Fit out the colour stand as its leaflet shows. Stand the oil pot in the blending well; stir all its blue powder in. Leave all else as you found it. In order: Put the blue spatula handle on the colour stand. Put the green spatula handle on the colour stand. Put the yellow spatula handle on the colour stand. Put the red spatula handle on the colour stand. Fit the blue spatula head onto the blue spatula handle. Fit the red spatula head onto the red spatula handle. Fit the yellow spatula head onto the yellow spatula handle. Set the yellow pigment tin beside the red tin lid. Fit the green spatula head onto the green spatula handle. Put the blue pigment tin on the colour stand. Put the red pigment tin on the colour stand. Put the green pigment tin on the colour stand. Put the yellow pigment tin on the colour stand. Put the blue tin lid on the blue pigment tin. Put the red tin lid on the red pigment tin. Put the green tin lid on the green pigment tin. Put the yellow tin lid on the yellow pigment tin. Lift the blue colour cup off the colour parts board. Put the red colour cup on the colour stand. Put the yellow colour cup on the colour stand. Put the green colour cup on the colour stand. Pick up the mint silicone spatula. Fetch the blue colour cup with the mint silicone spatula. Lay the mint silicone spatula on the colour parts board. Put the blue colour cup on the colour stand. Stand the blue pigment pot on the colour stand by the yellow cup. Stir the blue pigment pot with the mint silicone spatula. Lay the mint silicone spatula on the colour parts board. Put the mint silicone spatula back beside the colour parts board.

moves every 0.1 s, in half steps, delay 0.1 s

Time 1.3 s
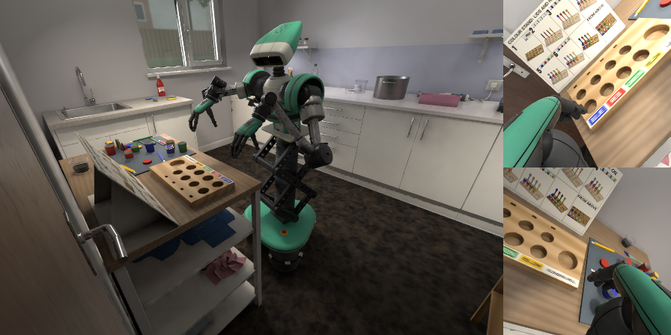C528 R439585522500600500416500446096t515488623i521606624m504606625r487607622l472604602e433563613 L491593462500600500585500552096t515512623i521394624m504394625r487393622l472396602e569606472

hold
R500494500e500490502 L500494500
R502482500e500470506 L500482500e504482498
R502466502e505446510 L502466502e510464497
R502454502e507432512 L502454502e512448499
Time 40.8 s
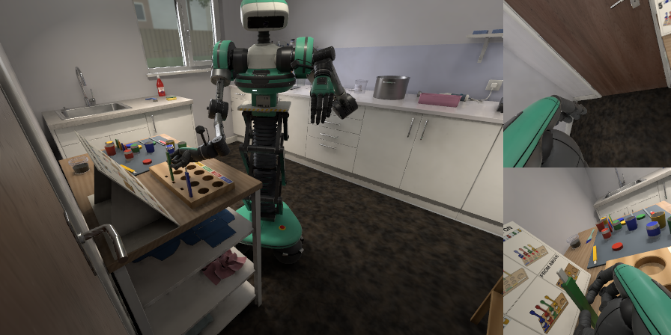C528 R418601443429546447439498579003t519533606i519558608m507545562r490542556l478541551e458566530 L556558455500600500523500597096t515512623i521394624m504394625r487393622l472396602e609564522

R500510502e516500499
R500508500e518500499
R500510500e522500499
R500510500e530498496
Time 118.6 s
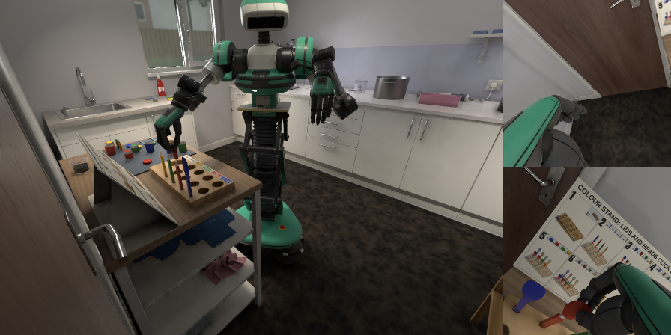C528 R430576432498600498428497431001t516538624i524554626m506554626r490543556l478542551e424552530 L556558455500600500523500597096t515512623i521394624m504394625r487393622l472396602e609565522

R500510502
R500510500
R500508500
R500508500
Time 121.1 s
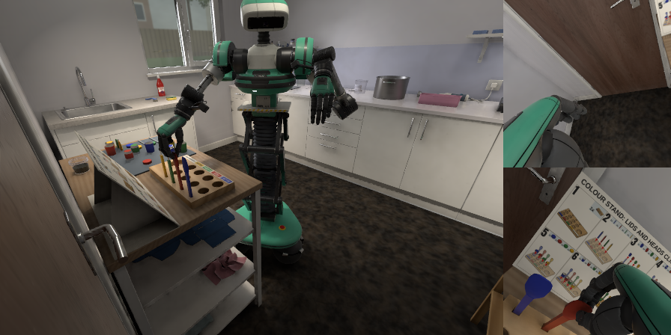C528 R430583432496600495428494431001t516538624i523554625m508554625r490543556l478542551e424555532 L556558455500600500523500597096t515512623i521394624m504394625r487393622l472396602e609565522

Rt502519493i498490496m498491497
R500504502502500500500t501509497i499495498m499496498
R500502502t500499500i501500500m501500500
R500500502i500501500m501501500
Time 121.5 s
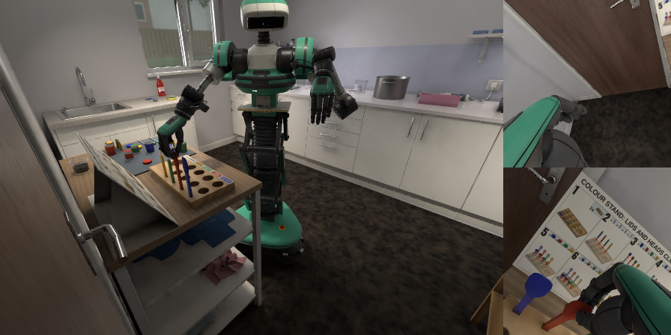C528 R430583432496600495428494431001t515538624i523555625m507554626r490543556l478542551e424555532 L556558455500600500523500597096t515512623i521394624m504394625r487393622l472396602e609565522

Rt500499500i500502500m501502500
Rt500499500i499502500m500502500
Rt500497500i500503500m500503500
R500488500t500493500i500506500m499508500r500500503l500500502
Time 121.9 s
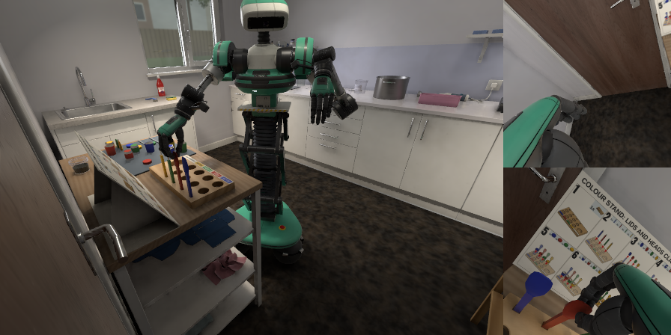C528 R430583432496600495428494431007t516535625i523557625m508557626r490543556l478542551e424555532 L556558455500600500523500597096t515512623i521394624m504394625r487393622l472396602e609565522

R500468500t500495500m499506500r500499504l501498505
R491448509i501504500r500496505l500499503
R474436526t499500500r500498505l501498505
R451444547m499500500r500500504
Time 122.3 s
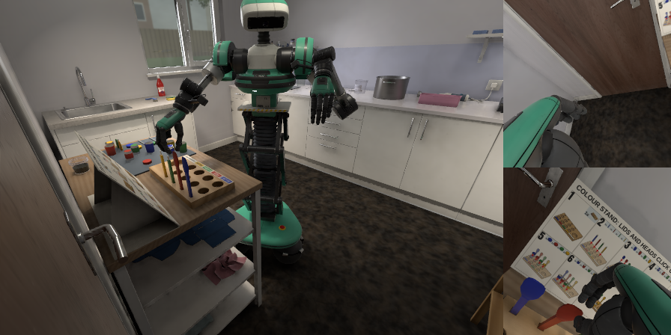C528 R428574434496600495428494431017t516531625i524563625m507563626r490540561l478540555e421553532 L556558455500600500523500597096t515512623i521394624m504394625r487393622l472396602e609565522

R430464567502498500500r500501503l501499504
R419486579r500500502l500500502
R415494584502498498500r500500502
R417500582r500499501l500500501e440494588
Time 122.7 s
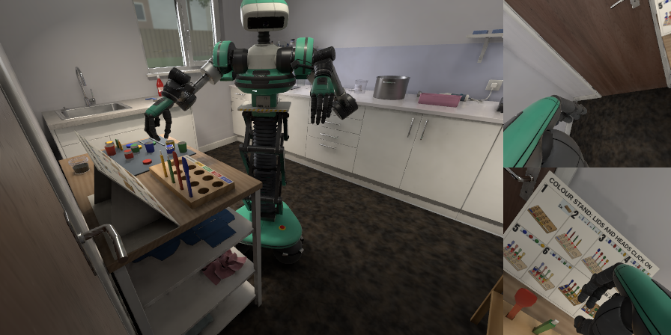C528 R413569449497600496429495430017t515531625i524563625m506563626r490541565l478539559e410554545 L556558455500600500523500597096t515512623i521394624m504394625r487393622l472396602e609565522

R419504581r500500501
R419508581502498500500
R417510582504498500500
R417510582
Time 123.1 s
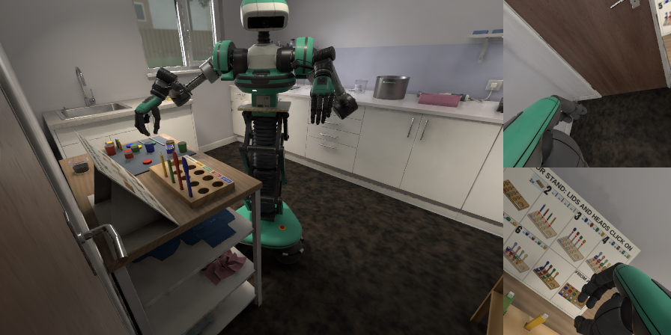C528 R396571465497600496429495429017t515531625i524563625m506563626r490541566l478539560e399550565 L556558455500600500523500597096t515512623i521394624m504394625r487393622l472396602e609564522

R417512582
R419514579502498498500
R419514579
R421514577
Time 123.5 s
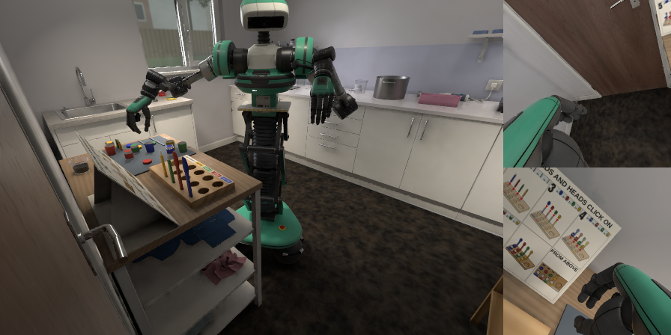C528 R379574482498600497430497429017t515531625i524563625m506563626r490541566l478539560e393541585 L556558455500600500523500597096t515512623i521394624m504394625r487393622l472396602e609564522

R423514577502498500500
R423516577
R419518579
R415520582502500500500
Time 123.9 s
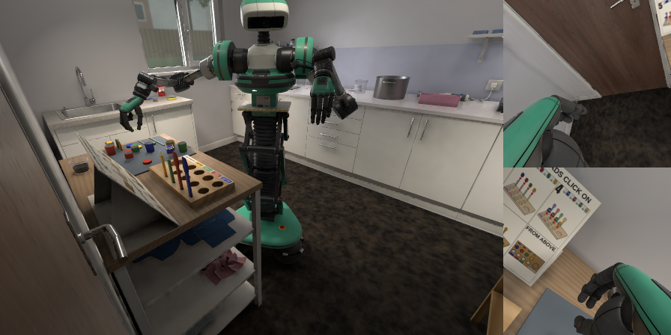C528 R363577497498600498430497428017t515531625i524563625m506563626r490541566l478539560e395542599 L556558455500600500523500597096t515512623i521394624m504394625r487393622l472396602e609565522

R417520582
R417520582502498500500
R419522579
R419522579502500500500
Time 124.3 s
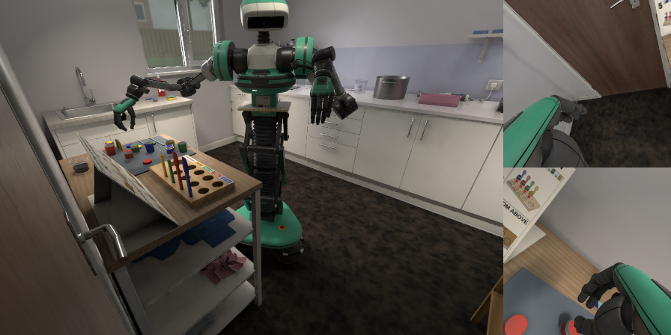C528 R346581514499600498431498428017t515531625i524563625m506563626r490541566l478539560e401549606 L556558455500600500523500597096t515512623i521394624m504394625r487393622l472396602e609564522

R419524579502500500500
R419524577502498500500
R419528577 L500500500
R419530577502500500500e494490502
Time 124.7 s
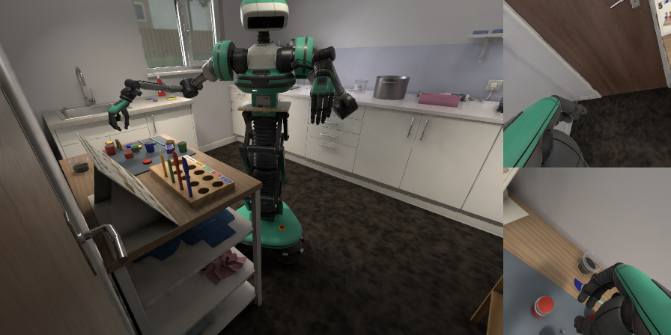C528 R329586530499600499432499427017t515531625i524563625m506563626r490541566l478539560e403550608 L556558455500600500523500597096t515512623i521394624m504394625r487393622l472396602e609564522

R421534577502500500500
R425538573
R430542567
R447542552
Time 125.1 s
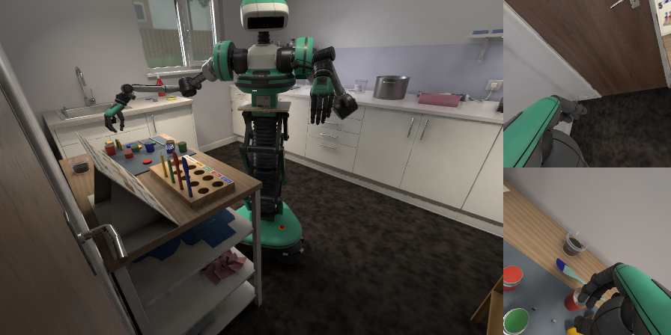C528 R314594545500600500432500427017t515531625i524563625m506563626r490541566l478539560e400548606 L556558455500600500523500597096t515512623i521394624m504394625r487393622l472396602e609565522

R466538532
R485530515
R492518507
R496508504502500500500
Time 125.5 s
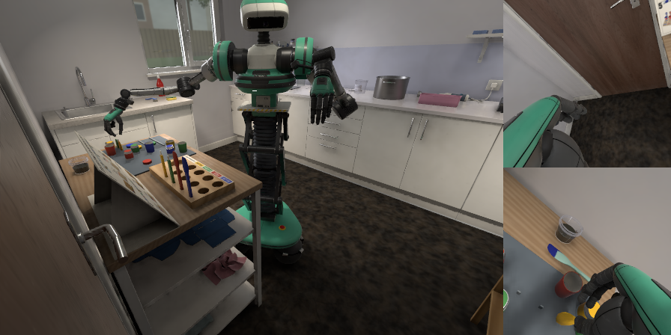C528 R309601549500600500432500427017t515531625i524563625m506563626r490541566l478539560e399548603 L556558455500600500523500597096t515512623i521394624m504394625r487393622l472396602e609565522

R498504502
hold
hold
hold
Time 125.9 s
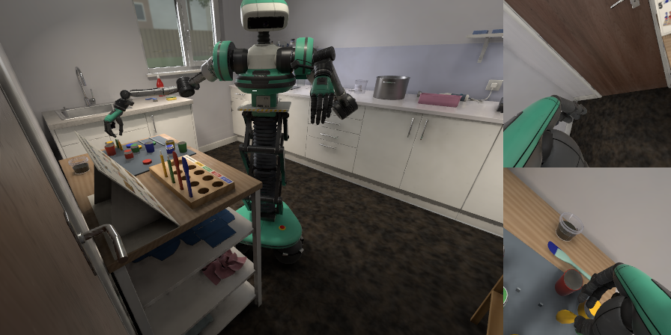C528 R309601549500600501432501427017t515531625i524563625m506563626r490541566l478539560e399547603 L556558455500600500523500597096t515512623i521394624m504394625r487393622l472396602e609565522

R498516500498502500500
R496534502
R498546502498502500500
R498546500
R500542500
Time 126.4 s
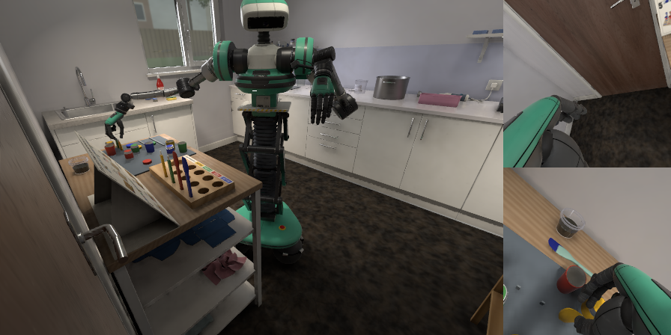C528 R308608549500600500431500428017t515531625i524563625m506563626r490541566l478539560e400550600 L556558455500600500523500597096t515512623i521394624m504394625r487393622l472396602e609565522

R500532500t500504500i500497500m500496500
R500520502t500506500i500495500m500494500
R500510502i500495500
R500502500t500505500i500494500m500494500
